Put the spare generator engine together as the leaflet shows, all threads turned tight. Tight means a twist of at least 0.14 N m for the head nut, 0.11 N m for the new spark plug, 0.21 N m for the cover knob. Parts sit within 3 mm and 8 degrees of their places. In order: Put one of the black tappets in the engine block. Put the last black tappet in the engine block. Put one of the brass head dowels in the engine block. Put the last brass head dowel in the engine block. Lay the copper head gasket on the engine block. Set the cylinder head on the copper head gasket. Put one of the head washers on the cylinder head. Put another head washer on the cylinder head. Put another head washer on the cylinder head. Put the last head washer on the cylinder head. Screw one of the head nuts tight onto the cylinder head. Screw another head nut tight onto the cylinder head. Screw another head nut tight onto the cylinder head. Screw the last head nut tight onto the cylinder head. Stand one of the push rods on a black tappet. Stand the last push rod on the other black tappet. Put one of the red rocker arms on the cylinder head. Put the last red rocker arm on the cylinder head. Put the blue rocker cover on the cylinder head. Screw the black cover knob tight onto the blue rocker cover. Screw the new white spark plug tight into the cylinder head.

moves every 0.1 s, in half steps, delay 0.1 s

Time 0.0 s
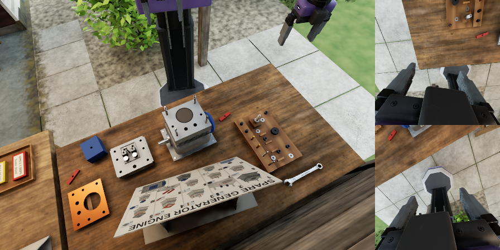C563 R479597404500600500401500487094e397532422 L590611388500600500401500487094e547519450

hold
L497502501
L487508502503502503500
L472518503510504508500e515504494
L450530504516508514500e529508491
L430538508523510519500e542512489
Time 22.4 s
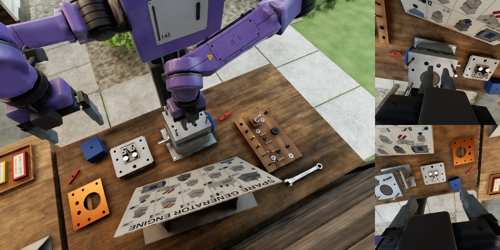C563 R434593299500600500409500458094e372571345 L497629320500600500409500459020e563563371

L618556477500508500500e575544521
L623566487500508500503e579550527
L623570500500508500500e578544533
L620574514500510500500e581544542
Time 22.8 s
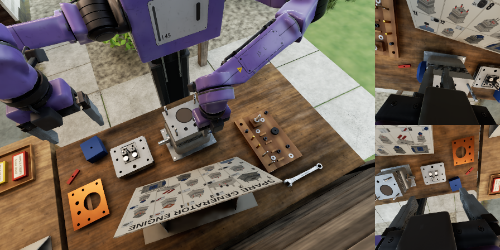C563 R434593299500600500409500458094e372571345 L515637315500600500407500463023e575569374

L616576525500510500500e579542548
L613578534500508500500e577544554
L609578546500508500500e573542559
L604578555500508500500e569538564
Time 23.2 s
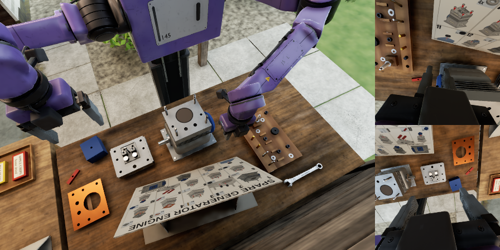C563 R434593299500600500409500458094e372571345 L535650318499600500405499468023e588576381

L595578562500508500500e565536569
L584574565500508500500e554534565
L565566558501506498500e541530554
L545552543501504498500e527522539
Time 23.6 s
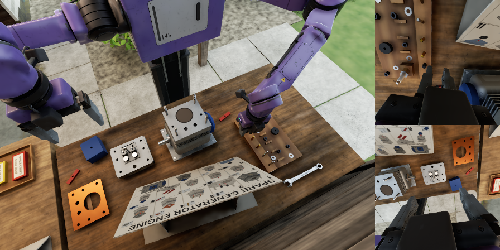C563 R434593299500600500409500458094e372571345 L552663328499600500404499473023e600583392

L523532525e514516522
L509516511500502500500e507508511
L501504503
hold
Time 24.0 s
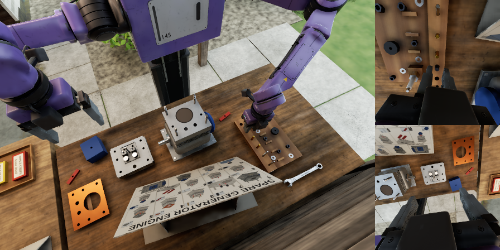C563 R434593299500600500409500458094e372571345 L558670333500600500403500475023e603586398

hold
hold
L500514500
L501530498
L500542500
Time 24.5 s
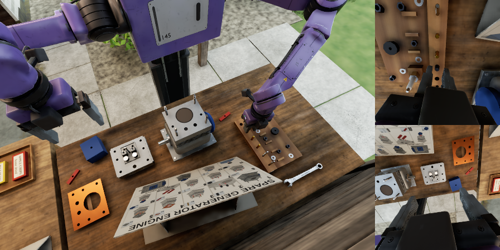C563 R434593299500600500409500458094e372571345 L558671333500600499403500475023e603586398

L500540500
L500526500
L500512500
hold
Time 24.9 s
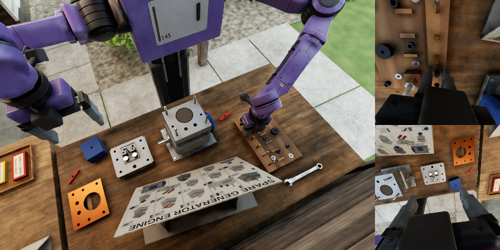C563 R434593299500600500409500458094e372571345 L558677333500600500403500475023e602589396

hold
L500500500500500500496
L500500500
L500500500500500500496
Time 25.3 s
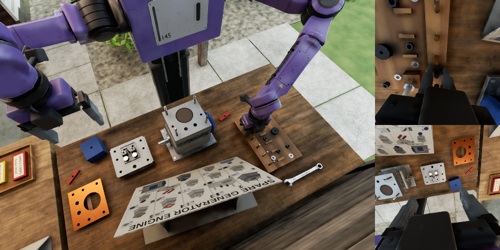C563 R434593299500600500409500458094e372571345 L558678333500600500403500475019e602589396

L500500500500500500496
L500500500500500500496
L500500500500500500496
L500500500500500500497
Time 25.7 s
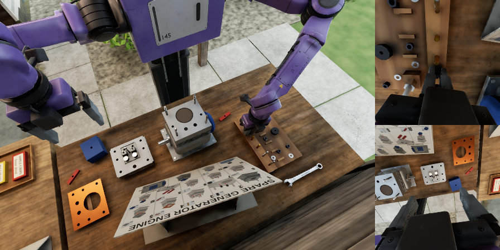C563 R434593299500600500409500458094e372571345 L558678333500600500403500475011e602589396

L500500500500500500497
hold
L500500500500500500497
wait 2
L499474502e504492506
L497448501e508480509
L486420497e505464504
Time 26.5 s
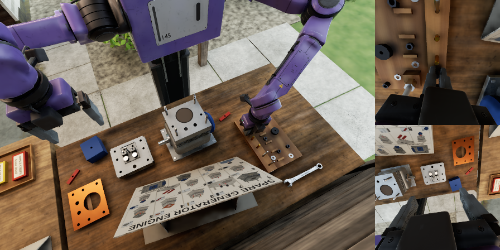C563 R434593299500600500409500458094e372571345 L558677333500600500403500475011e602589396

L472408495e496454494
L454398493e489450483
L442392491e482446477
L434390490e476440473
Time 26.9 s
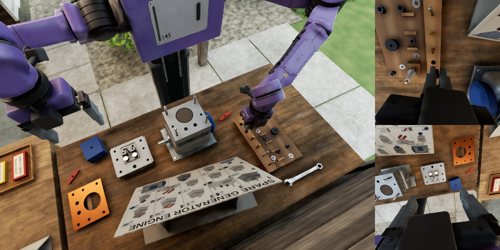C563 R434593299500600500409500458094e372571345 L554662332500600499403500475011e603582396

L432388489e470436471
L430390489e464438469
L428390488e460436469
L426392487e456442468
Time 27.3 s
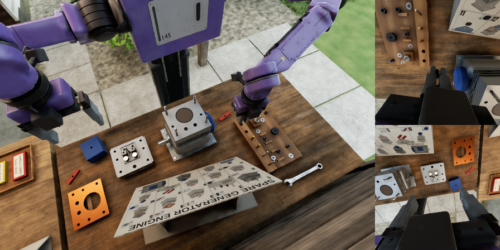C563 R434593299500600500409500458094e372571345 L543644331500600499403500475011e598572392

L422394488e450440468
L420398487e445442469
L416400486e437442468
L410408486e431446468
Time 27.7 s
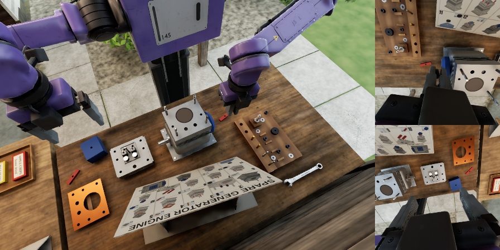C563 R434593299500600500409500458094e372571345 L530626329500600500403500475011e590561387

L406422485e425454466
L408452485e426470464
L414488485e434490465
L430538489e449516464
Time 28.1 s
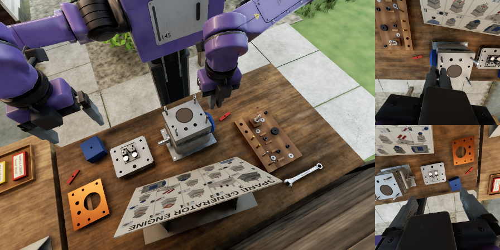C563 R434593299500600500409500458094e372571345 L514612326500600500403500475011e578553381

L446578490e464536464
L467606493e479550468
L480612497e490556473
L492596499e496546482
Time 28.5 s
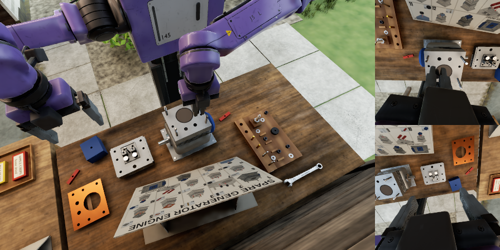C563 R434593299500600500409500458094e372571345 L504621324500600500403500475011e570557375

L497572501e500538487
L499540502
L499518502
hold
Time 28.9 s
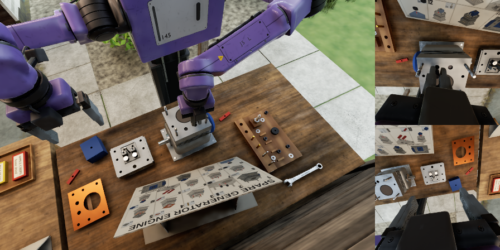C563 R434593299500600500409500458094e372571345 L503635324500600500403500475011e570564372

hold
hold
L501506498
L501514498
L501520498
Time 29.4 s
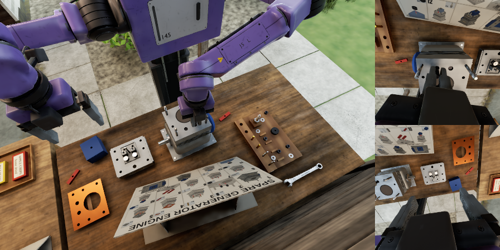C563 R434593299500600500409500458094e372571345 L503636324500600500403500475011e570564372

L500518500
L502512501
hold
hold
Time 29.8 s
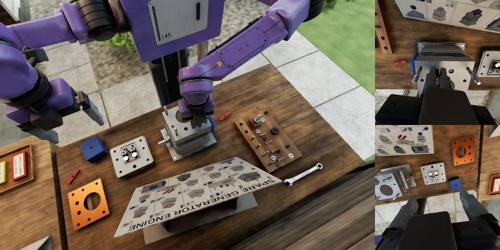C563 R434593299500600500409500458094e372571345 L503639324500600500403500475011e569566372

L500502500
hold
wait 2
L500506500
L499512502
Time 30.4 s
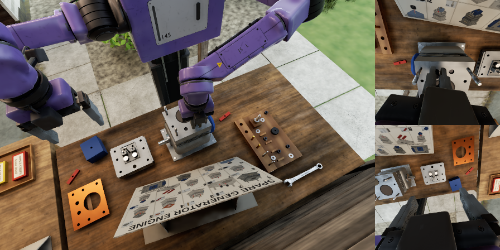C563 R434593299500600500409500458094e372571345 L503639324500600500403500475011e569566372

L500518500
L500518500
L502514501
hold
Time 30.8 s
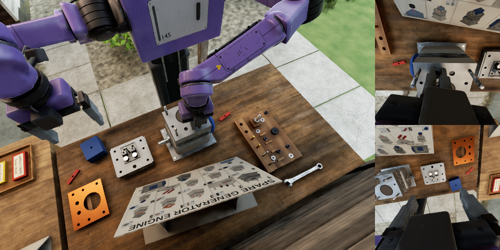C563 R434593299500600500409500458094e372571345 L503642324500600500403500475011e569567371

hold
L500500500
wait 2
L500500500500500500510
hold
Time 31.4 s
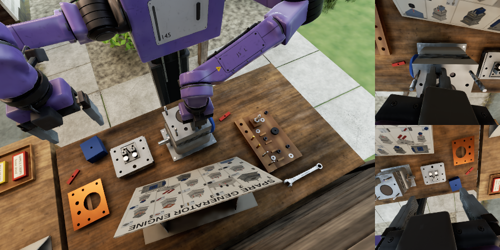C563 R434593299500600500409500458094e372571345 L503643324500600500403500475011e569567371

hold
hold
L500488500e502502501
L500468500
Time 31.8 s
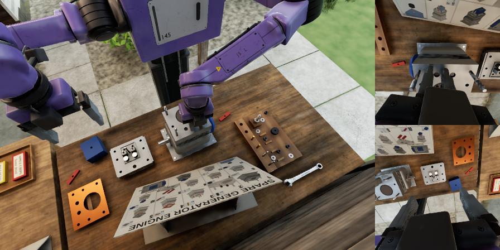C563 R434593299500600500409500458094e372571345 L503643324500600500403500475021e569567371

L500444500
L500420500e501460511
L510414501e507460515
L527420501500502500500
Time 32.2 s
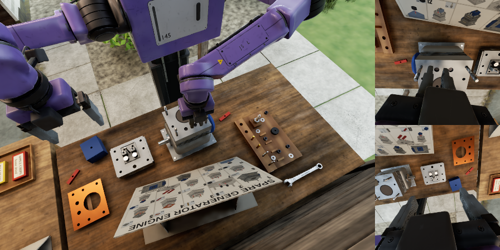C563 R434593299500600500409500458094e372571345 L503635324500600500403500475021e570564372

L556438502500504500500
L588450503500506500500
L611468502500506500500e573494546
L624486502503508499500e579512548
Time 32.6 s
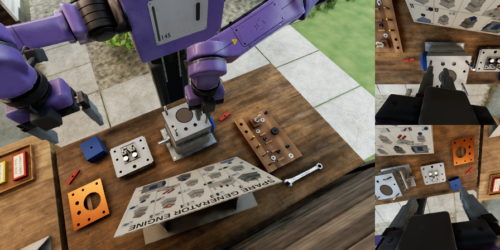C563 R434593299500600500409500458094e372571345 L510623324500600499403499477021e575558377

L626510501503508499500e577526547
L625532500501508498500e572532548
L618552500501508498500e567542546
L609568502500508500500e558548541
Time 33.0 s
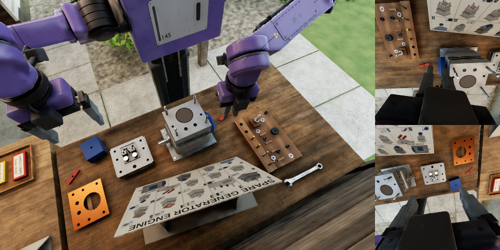C563 R434593299500600500409500458094e372571345 L531623324500600500402500481021e589561385

L601582503e548556533
L592592502500506500500e542560531
L582602501501506498500e533562526
L570608501501508498500e524560521
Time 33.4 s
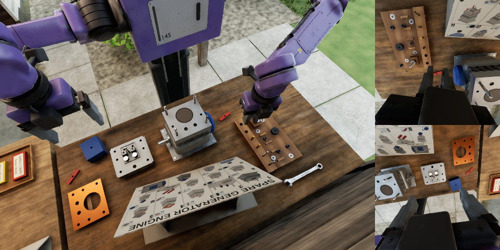C563 R434593299500600500409500458094e372571345 L549636324499600500401499485021e598570392

L557612500501508498500e515562512
L544612500498508499500e510558508
L531602502498506499500e503552503
L516582501e501542503
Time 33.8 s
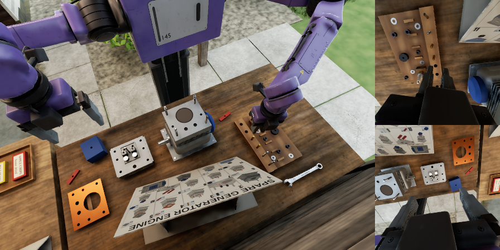C563 R434593299500600500409500458094e372571345 L559654324500600500401500490021e601581394

L506554500500502500500
L502528501500502500500
L500510500
hold
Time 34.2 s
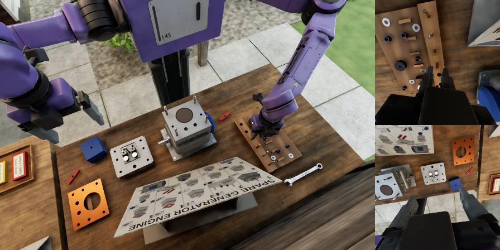C563 R434593299500600500409500458094e372571345 L562666324500600500400500492021e601587394

hold
hold
L500516500
L500532500
L500544500
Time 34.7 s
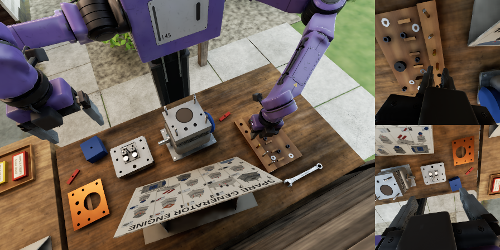C563 R434593299500600500409500458094e372571345 L562667324500600500400500492021e601587394

L500542500
L500528500
L500514500
hold
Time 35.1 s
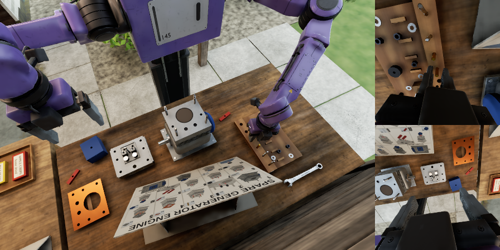C563 R434593299500600500409500458094e372571345 L562674324500600500400500492021e600590393

hold
L500500500500500500479
hold
hold
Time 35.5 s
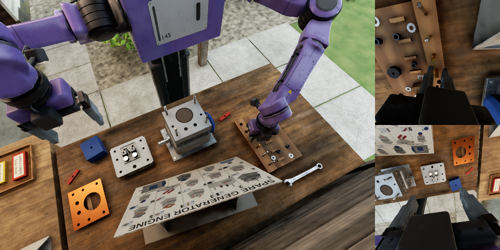C563 R434593299500600500409500458094e372571345 L562674324500600500400500492007e600590393

hold
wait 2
L500484500e504498506
L497466501e509490511
L489440507
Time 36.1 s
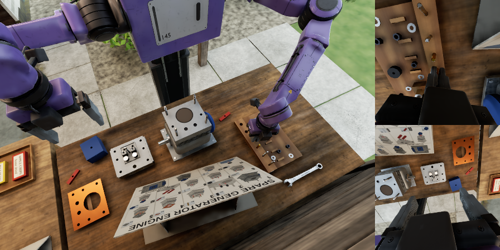C563 R434593299500600500409500458094e372571345 L562673324500600500400500492006e600590393

L478422514
L458404524500500500500
L439396530e504446506
L423392535
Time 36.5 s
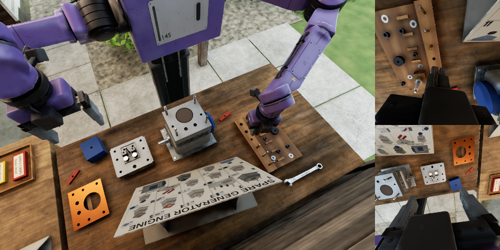C563 R434593299500600500409500458094e372571345 L557660326500600499400500492006e601584395

L414396536
L405400531
L397406528e464440469
L389414521e454444461
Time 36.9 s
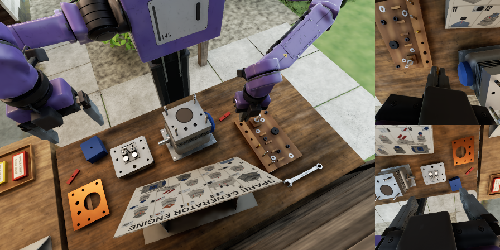C563 R434593299500600500409500458094e372571345 L543642332500600499400500492006e600573394

L385420515e445448456
L379428507e433448449
L375438501e421452446
L370450491e411460444
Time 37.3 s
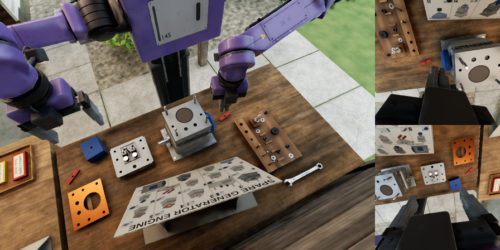C563 R434593299500600500409500458094e372571345 L523629335500600500400500492006e591564387

L367462482e399472442
L367478469e389486441
L368496461e384502443
L379520452e385518448
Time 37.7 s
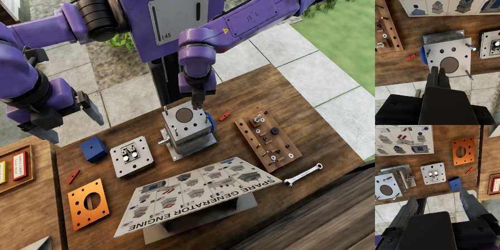C563 R434593299500600500409500458094e372571345 L501623331501600500400501492006e574558377

L394540451e395534455
L425552460e422540467
L454552474e452536479
L482536485
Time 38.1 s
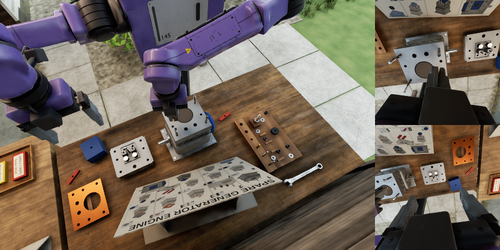C563 R434593299500600500409500458094e372571345 L484629324500600501400501492006e556562369

hold
hold
L502502501
hold
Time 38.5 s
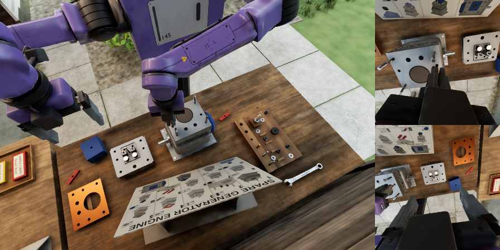C563 R434593299500600500409500458094e372571345 L482632323500600500400500492006e553565368

hold
L502506501
L502514501
L502518501
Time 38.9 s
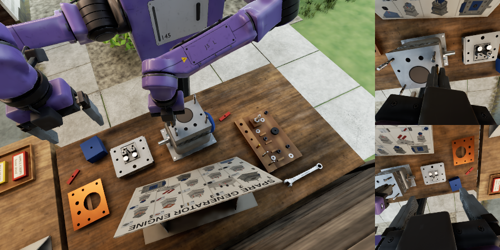C563 R434593299500600500409500458094e372571345 L482633323500600500400500492006e553565368

L501518498
L500516500
L500516500
hold
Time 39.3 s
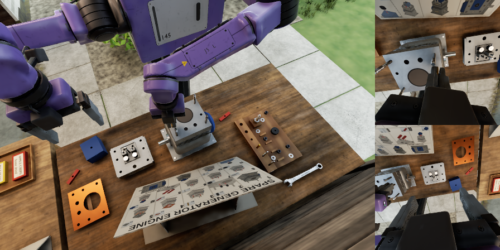C563 R434593299500600500409500458094e372571345 L483635323500600500400500492006e553566367

hold
hold
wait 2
L500518500
L500530500e501520496
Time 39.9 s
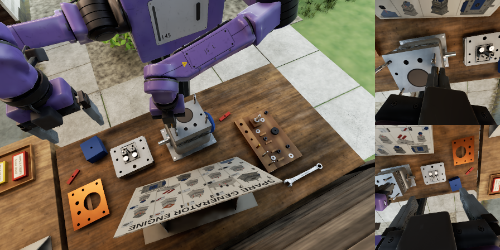C563 R434593299500600500409500458094e372571345 L483636323500600500400500492006e553567367

L500542500e498528493
L500550500
L500554500
L500554500
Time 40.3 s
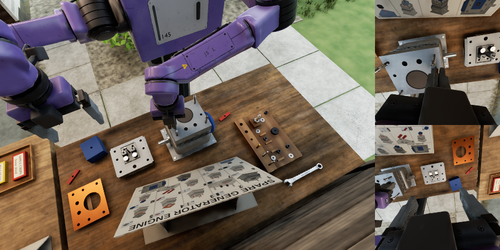C563 R434593300500600500409500458094e372571345 L483639323500600499400500492006e553569367

L500544500
L502532501
L502512501
L502500501
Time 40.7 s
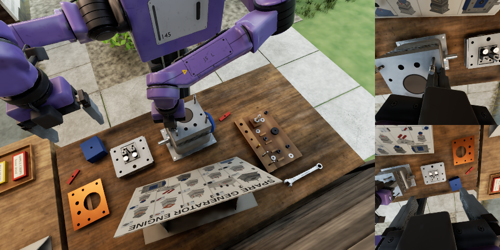C563 R434593300500600500409500458094e372571345 L482642323500600499400499492006e552571366

L502498501
hold
hold
hold
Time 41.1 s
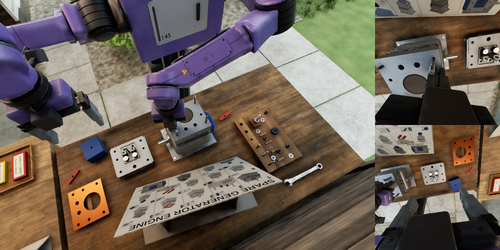C563 R434593299500600500409500458094e372571345 L482642323500600500400500492006e553570366

hold
L502498501500500500511
hold
hold
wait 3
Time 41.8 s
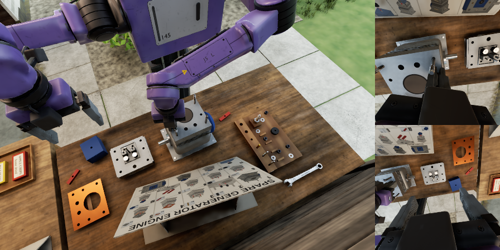C563 R434593299500600500409500458094e372571345 L482642323500600500400500492006e553570366

hold
hold
L498496499
L500482500e500496500
